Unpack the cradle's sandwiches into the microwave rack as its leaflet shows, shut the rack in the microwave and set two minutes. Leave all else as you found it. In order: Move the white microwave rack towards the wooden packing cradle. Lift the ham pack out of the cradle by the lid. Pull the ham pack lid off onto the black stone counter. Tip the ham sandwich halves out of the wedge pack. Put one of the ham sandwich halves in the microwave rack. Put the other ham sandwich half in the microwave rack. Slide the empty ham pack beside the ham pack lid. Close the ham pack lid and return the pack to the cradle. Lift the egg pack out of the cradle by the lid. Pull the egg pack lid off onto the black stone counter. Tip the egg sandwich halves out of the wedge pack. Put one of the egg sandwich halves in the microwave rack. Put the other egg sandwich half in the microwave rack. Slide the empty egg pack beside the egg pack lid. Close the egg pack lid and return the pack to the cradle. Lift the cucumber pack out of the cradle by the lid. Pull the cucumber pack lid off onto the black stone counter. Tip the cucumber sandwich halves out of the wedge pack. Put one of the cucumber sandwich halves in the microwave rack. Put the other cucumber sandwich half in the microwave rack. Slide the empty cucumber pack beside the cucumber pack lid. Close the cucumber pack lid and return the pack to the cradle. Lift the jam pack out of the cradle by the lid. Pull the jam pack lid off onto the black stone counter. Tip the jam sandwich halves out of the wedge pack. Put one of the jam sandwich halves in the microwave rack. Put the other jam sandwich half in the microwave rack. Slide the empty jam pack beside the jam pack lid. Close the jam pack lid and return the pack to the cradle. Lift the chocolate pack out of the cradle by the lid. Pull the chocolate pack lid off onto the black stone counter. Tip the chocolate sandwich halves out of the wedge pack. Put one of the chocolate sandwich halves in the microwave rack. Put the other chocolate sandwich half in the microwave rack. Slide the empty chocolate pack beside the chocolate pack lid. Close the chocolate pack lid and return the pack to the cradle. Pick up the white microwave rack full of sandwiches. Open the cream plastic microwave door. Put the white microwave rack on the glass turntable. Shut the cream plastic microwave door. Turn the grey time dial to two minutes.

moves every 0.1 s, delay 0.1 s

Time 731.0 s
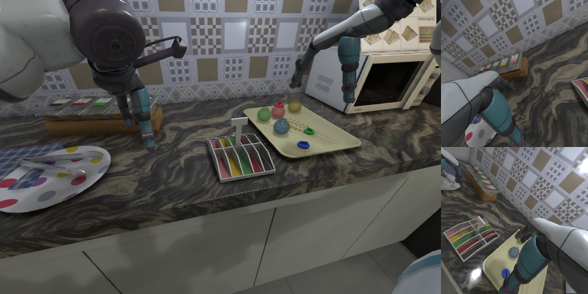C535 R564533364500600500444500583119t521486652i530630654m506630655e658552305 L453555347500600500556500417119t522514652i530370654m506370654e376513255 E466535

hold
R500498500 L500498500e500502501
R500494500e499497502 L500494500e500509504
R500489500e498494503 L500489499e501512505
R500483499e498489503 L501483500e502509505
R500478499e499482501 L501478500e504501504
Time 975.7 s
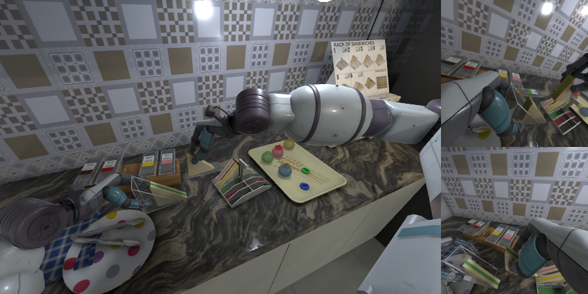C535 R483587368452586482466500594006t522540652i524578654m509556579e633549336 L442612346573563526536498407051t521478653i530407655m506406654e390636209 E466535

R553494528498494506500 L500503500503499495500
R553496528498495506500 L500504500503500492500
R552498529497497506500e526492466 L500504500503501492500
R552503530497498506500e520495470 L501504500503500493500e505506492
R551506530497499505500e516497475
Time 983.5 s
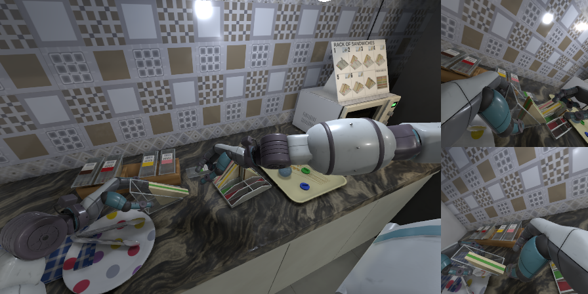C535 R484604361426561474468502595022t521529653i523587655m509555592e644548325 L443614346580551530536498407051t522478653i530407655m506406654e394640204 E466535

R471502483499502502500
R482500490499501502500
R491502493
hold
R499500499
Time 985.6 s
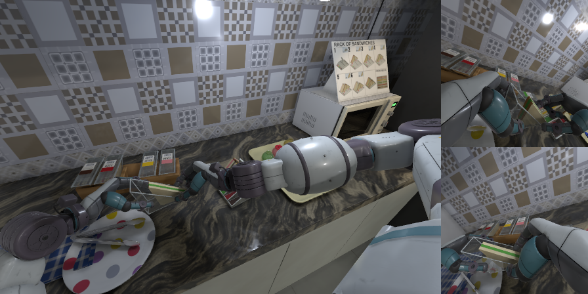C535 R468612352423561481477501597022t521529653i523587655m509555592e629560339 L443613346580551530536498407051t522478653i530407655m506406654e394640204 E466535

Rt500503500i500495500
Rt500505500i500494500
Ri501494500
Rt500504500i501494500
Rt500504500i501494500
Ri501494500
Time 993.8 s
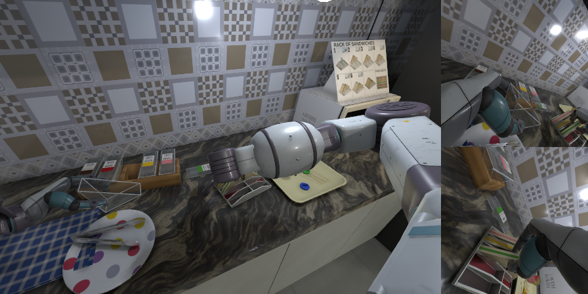C535 R515624384549581531456493589006t522539653i524574655m509556579e612555351 L408611345581548533538499407051t522478653i530407655m506406654e383632198 E466535

Rt500499500i500501500
hold
Rt500499500
Ri500501500
Rt500497500i499503500
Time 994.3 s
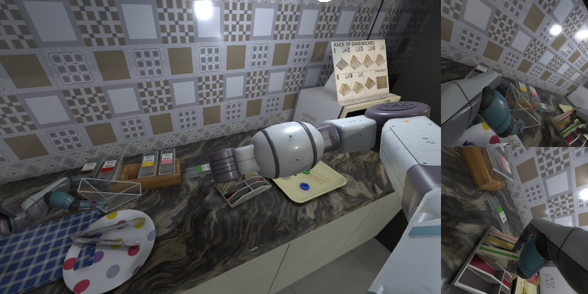C535 R515624384549581531456493589010t522536653i524576655m509556579e612555351 L408611345581548533538499407051t522478653i530407655m506406654e383632198 E466535

Rt500493499i499509499m500498503
Rt500492500i499511499m500499504
Rt500496500i499507500m500499509
Ri499504500m500499509
Rt500502500m500499509
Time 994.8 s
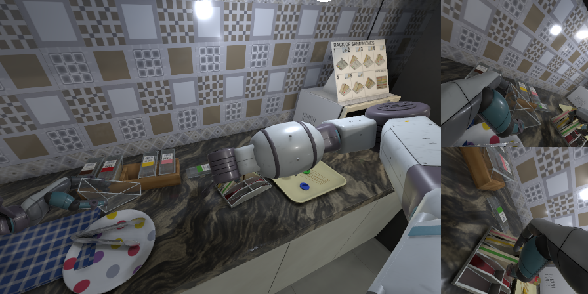C535 R515624384549581531456493589021t522529653i523585654m509555585e612555352 L408611345581548533538499407051t522478653i530407655m506406654e383632198 E466535

R499499500i500502500m500500503
R495492497i500501501m500500503
R490483494499500501500i500500501
R486473492497500505500i500498500e499490502
R486468492494501509500e504486499
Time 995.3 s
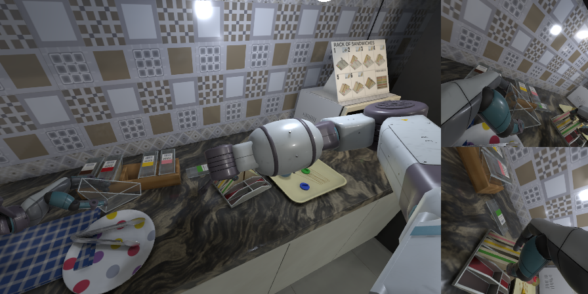C535 R512620383548582530456494589019t522531653i522587655m509554592e611554352 L408611345581548533538499407051t522478653i530407655m506406654e383632198 E466535

R489471495494501510500
R493480497494501509500
R496489498496501506500
R498494499
R499498500499500501500
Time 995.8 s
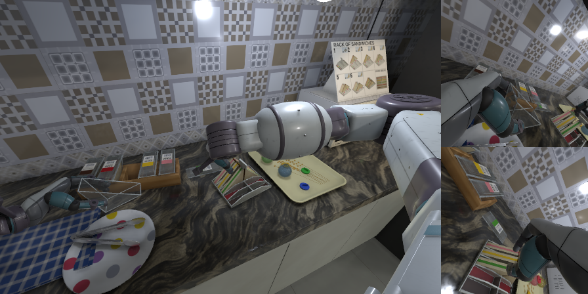C535 R507609380536591522458495590018t522531653i523585655m509554592e614549351 L408611345581548533538499407051t522478653i530407655m506406654e383632198 E466535

hold
hold
hold
Rt500498501i500502501
Rt499489502i499513502
Rt499474502i499524502
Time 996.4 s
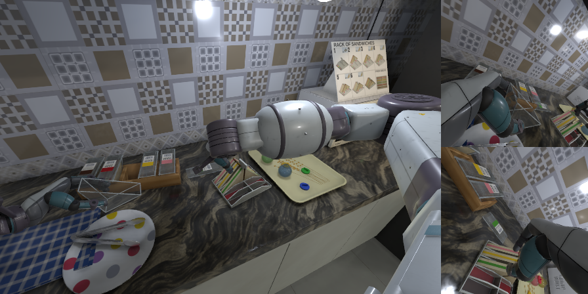C535 R507609380536591522458495590020t522530654i522587655m509554592e614549351 L408611345581548533538499407051t522478653i530407655m506406654e383632198 E466535

Rt500465499i499536498
Rt500467497i500530497
Rt500478496i500520496
hold
hold
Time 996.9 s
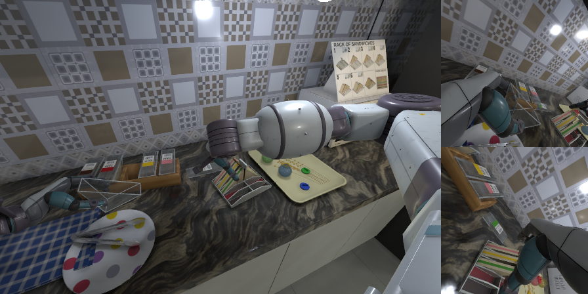C535 R507609380536591522458495590083t521488652i521628653m509554592e614549351 L408611345581548533538499407051t522478653i530407655m506406654e383632198 E466535

hold
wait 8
Lt502461489m500513497
hold
hold
hold
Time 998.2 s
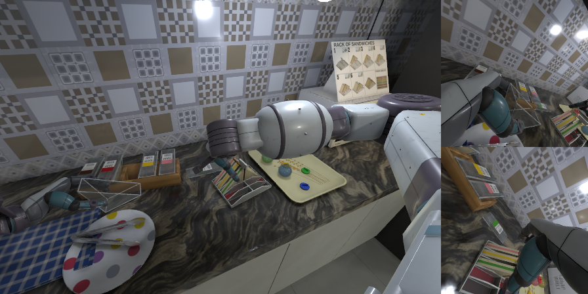C535 R507609380536591522458495590085t521486651i521630653m509554592e614549351 L408611345581548533538499407051t521478653i530407655m506406655e383632198 E466535

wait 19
Lt504461489
hold
hold
hold
hold
hold
hold
hold
hold
hold
hold
hold
hold
hold
hold
hold
hold
R497500509499501502500t500508502i500498501
R493501520498501504500t500512502i500495502
R487502533496502507500t500514502i500492502
R484503542495502509500t500513500i500490501e495499503 Lt505461489
R482503547495503511500t500510500i500490500e496500503
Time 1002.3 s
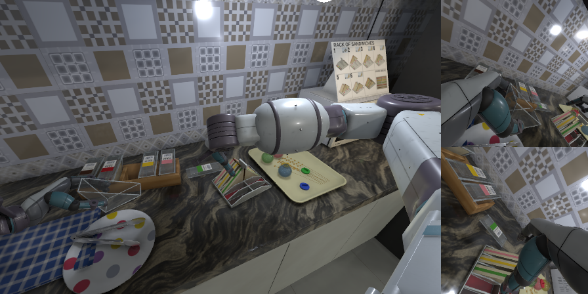C535 R504609387532593518459496591071t521497654i521624655m509554592e613550351 L408611345581548533538499407051t521478653i530407655m506406655e383632198 E466535

R482503547495503512500t500509500i500492499e492500504
R482506546495503512500t500508499i500493499
R482513544495502511500t501509494i500492500
R481524537495502511500t502511486i500490496
R481534528496502511500t503510483i501489490
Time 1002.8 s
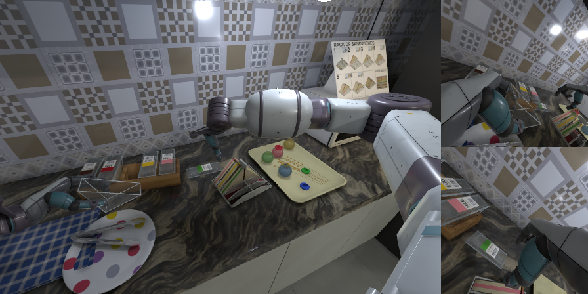C535 R494612410515599507465499594049t521513652i522609655m509554593e608550354 L409611345581548533538499407051t522478653i530406655m506406655e383632198 E466535

R484542515497502509500t501505489i502490485e489515504
R487545505498502507500t501504493i502494491e493515502
R491537499499501505500t500504496i499502507m500501499e495512501
R495526497499501503500t500501497i499503506m499501500
R497514498500500502500i501497492
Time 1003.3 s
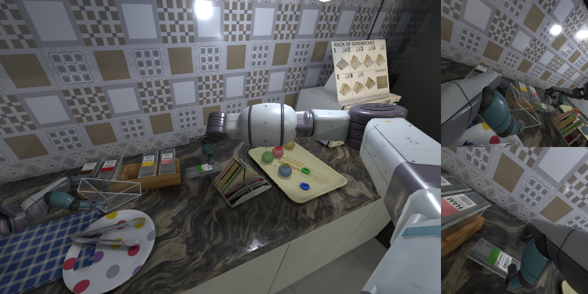C535 R486631418502600501468500595031t524524635i523596644m509554592e603557356 L409611345581548533538499407051t522478653i530406655m506406655e383632198 E466535

R498508498t501498500
R500504499500500501500m500500501
Ri500500497
Ri500500499
hold
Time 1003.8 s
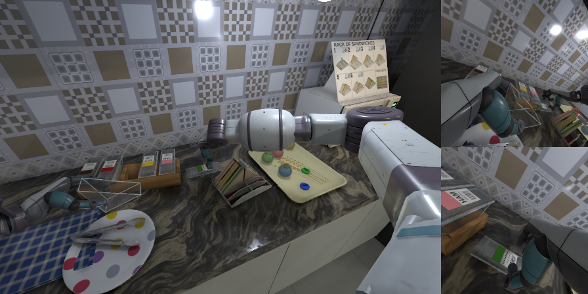C535 R485636417500600500468500595030t525523634i524593636m508555593e603559356 L409611345581548533538499407051t522478653i530406655m506406655e383632198 E466535

Rt499500500
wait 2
R494507499
R489514498
R487519497
R490518497500501500500
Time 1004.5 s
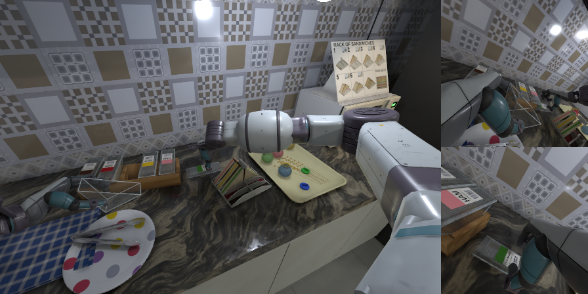C535 R483638417500600500468500595030t524523634i524593636m508555593e600561357 L408611345581548533538499407051t522478653i530406655m506406655e383632198 E466535

R494516498
R499512499
R501510500
R500510499
hold
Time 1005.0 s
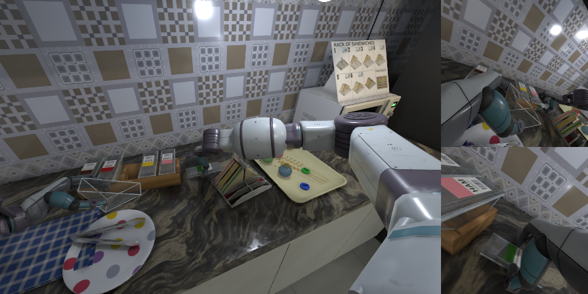C535 R481646416500600500469500595030t524523634i524593636m508555593e597564358 L409610345581548533538499407051t522478653i530406655m506406655e383632198 E466535

R500505499
hold
hold
Ri500498501
Ri501495500 Lt503461489
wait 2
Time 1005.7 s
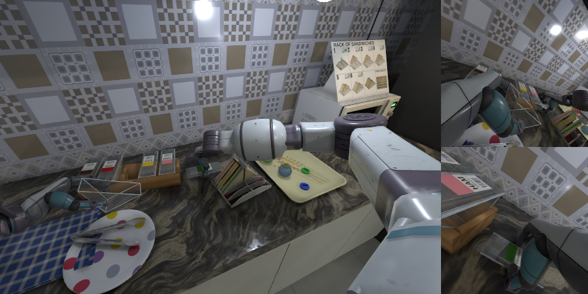C535 R481646416499600501469499595029t524523633i525591634m508555593e597565358 L408611345581548533538499407051t522478653i530406655m506406655e383632198 E466535

Rt500504500i500498500
Rt501512498i501491498m500500497
Rt502519495i503484494m500499496
Rt502521494i503481493
Rt502521493i503480493m500500496
Rm500500496
